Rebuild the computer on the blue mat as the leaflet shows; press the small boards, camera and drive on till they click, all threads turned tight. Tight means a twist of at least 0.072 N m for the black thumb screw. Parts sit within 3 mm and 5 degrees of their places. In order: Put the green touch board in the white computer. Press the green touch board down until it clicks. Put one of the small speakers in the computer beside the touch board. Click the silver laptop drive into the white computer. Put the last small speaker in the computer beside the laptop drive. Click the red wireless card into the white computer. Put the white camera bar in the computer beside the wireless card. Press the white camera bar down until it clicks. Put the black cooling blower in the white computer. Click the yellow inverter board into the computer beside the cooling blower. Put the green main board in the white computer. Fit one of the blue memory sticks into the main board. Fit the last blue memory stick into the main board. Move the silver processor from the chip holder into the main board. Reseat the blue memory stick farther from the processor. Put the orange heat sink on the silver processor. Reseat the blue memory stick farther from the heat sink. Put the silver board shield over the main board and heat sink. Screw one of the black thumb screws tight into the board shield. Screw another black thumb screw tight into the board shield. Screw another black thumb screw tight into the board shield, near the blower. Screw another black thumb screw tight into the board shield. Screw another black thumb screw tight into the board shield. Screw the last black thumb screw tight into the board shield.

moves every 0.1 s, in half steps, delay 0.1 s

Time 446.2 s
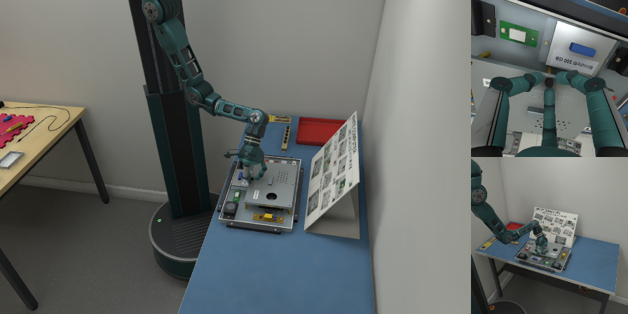C538 R508746527500600501535499594023t500480652i517510652m483510652e458679577

R500502500499386497500
R500502500499394497500
R500500500499418497500t500504500i496498500m503498500
R499500497499450497500
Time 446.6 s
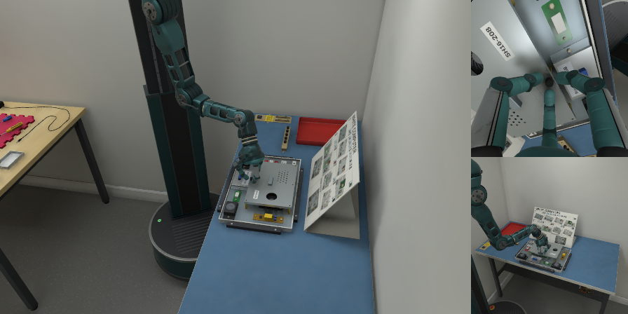C538 R508746527499600500456499590023t500480652i517510652m482510652e448682581

Ri496497500
R500502500500504500500t500504500i496498500m504498500
R499502502502536501500
R499500502502572501500m503498501
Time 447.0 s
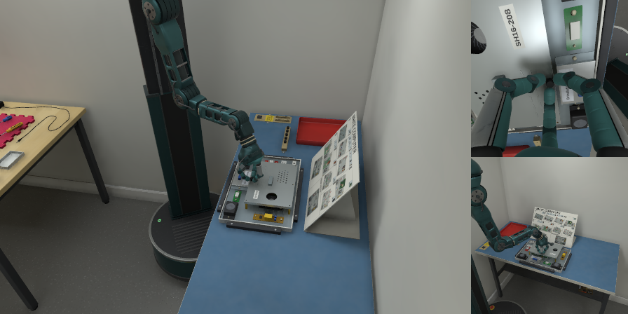C538 R508746527500600500439500579015t500485652i513507653m486508652e446683582

R500502500500596500500t500504498i493496496m505497497
R500502500500610500500t500511494i484491490m514492491
R500502500500618500500t500517491i478487485m519489486
R502500501499622502500t500516491m519489487
